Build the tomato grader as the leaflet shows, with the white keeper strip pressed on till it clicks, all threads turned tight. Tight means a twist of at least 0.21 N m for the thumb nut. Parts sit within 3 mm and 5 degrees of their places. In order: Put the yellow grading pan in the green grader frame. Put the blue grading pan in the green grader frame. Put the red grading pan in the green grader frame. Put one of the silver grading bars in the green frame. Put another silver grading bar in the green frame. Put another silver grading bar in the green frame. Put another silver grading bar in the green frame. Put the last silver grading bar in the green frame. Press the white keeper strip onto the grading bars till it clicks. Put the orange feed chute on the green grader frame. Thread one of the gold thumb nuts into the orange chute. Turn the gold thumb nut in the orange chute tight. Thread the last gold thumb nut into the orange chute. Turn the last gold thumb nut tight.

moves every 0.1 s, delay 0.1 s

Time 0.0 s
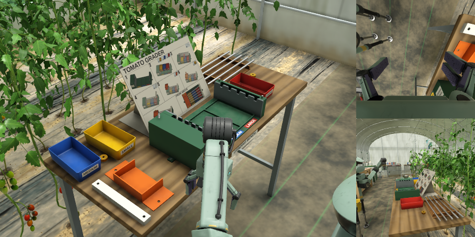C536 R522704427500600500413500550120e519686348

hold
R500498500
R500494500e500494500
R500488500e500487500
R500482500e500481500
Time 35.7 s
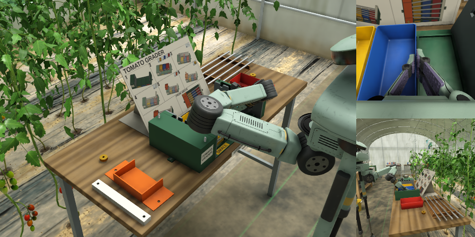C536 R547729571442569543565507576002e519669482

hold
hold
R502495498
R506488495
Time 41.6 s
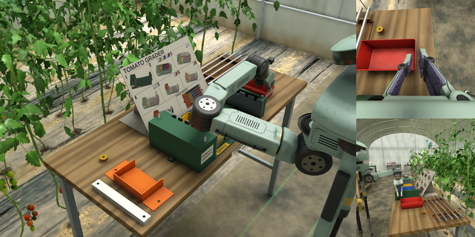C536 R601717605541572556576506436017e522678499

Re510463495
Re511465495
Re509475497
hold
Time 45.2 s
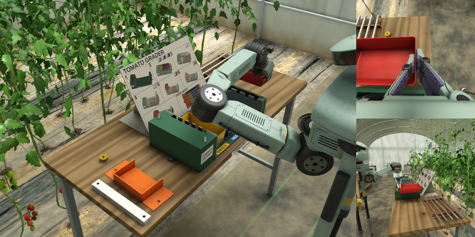C536 R595700597541572556577506436002e523665490

R468495454
R467502453
R468510454
R472522460
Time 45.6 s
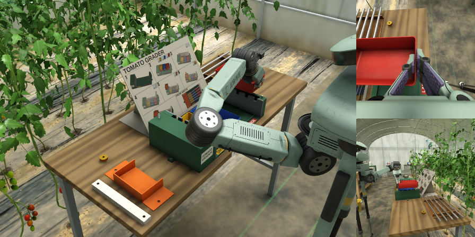C536 R582699578542572556576506435002e518671467

R478532468
R486532480
R494526491
R499515498
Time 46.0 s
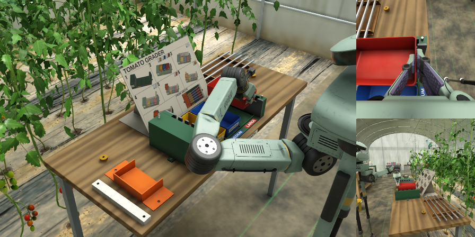C536 R573710567542572556576506435002e517682450

hold
hold
hold
hold
R499509499501500502500
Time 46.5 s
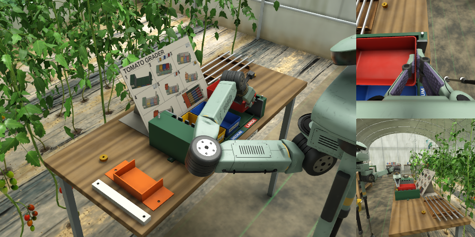C536 R573713567542572555576506435002e516684449

R499519499502499503500
R500524500
R500526500
R499524500
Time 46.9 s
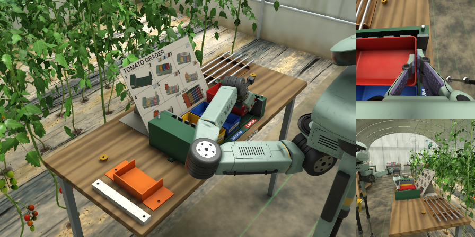C536 R573719567540572557576508436002e516685448

R499520500
R500514500
R501510499
R500505499
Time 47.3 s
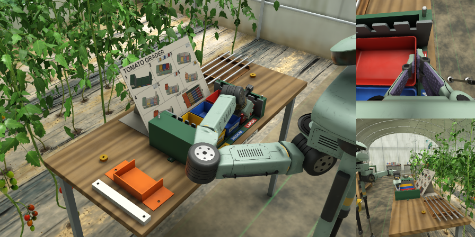C536 R573728567540572557576508436002e516689448

hold
hold
hold
R500500500
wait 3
R500500500500500500510
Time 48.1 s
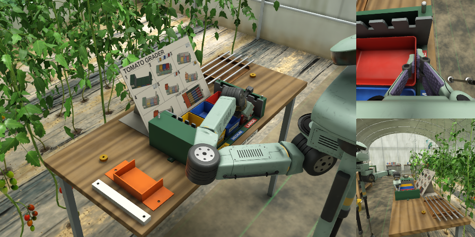C536 R573729566540572557576508436002e516690447

R500500500500500500508
hold
hold
hold
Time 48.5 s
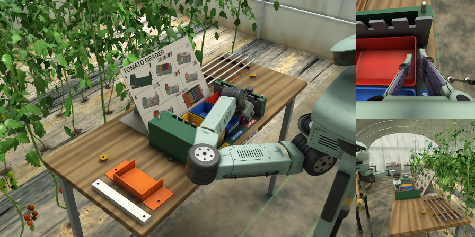C536 R573729566540572557576508436014e516690447

R497492496
R493481491500500500505
R493466493501499502500
R495456500503498505500
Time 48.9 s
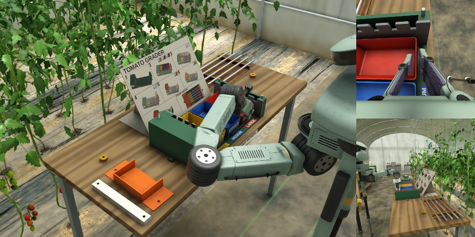C536 R571724564539572557576509436018e517689445

R499455515504496508500
R502461530504495510500
R505473544504495511500
R506486550504495513500e504462551
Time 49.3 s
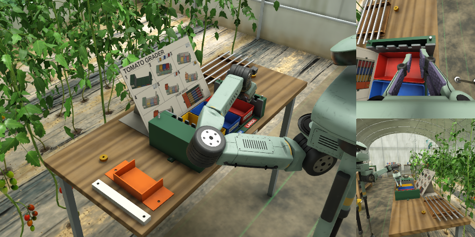C536 R571706573527573563578522441019e518675449

R507496552504494514500e502482560
R507501553504493515500e503494566
R507504553502493515500e507500569
R507505553500493516500e514501572
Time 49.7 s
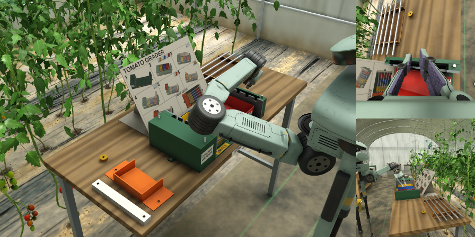C536 R575705595507573568576540449019e520665474

R506506553499492517500e521502573
R506506553498492517500e527502571
R507507552496493516500e533504569
R507507551494493516500e540501564
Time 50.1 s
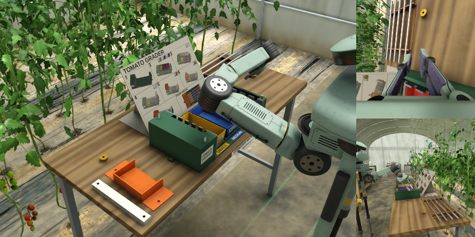C536 R578707617482574565570556456019e529665504

R507508552493493515500
R507508552493493513500
R506512551493494511500
R504517550493495510500
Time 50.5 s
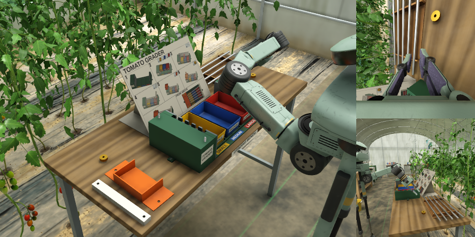C536 R581709639462574555562564456019e548665530

R501525544493496509500
R498531537493496508500
R496531524495497505500
R495525513498499503500
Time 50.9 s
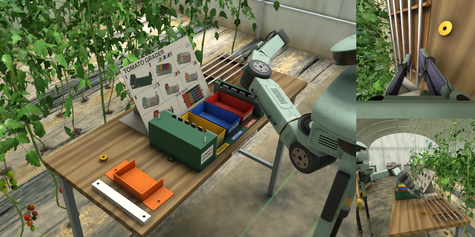C536 R582719656450575544558567453019e571672547

R495516505
hold
hold
hold
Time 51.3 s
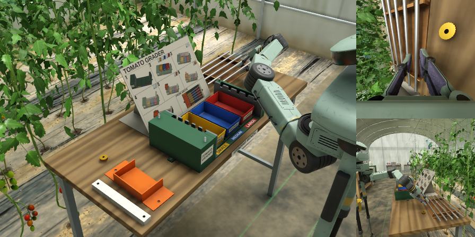C536 R581724658449574543557567453019e575677549

hold
hold
R500501499
hold
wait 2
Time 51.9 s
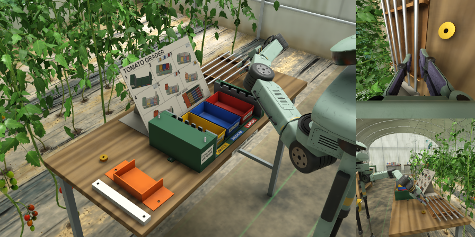C536 R581725658449574544557567453019e575677549

R495507504499500500500
R491514507
R489518509
R490515509
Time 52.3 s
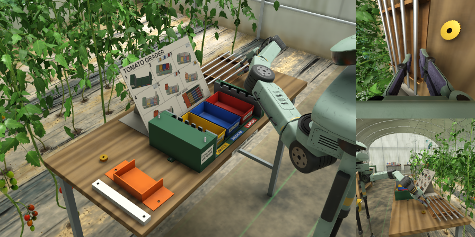C536 R579729660449575543557567452019e576679550

R492511506
R495508504
R497504502
R499501501
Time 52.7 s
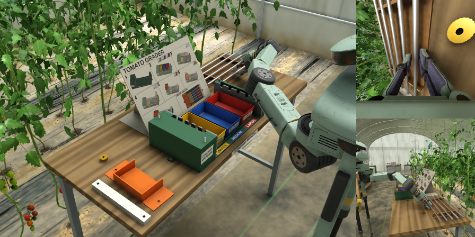C536 R576733663449574543557567452019e577683551

hold
hold
R500500500500500500481
hold
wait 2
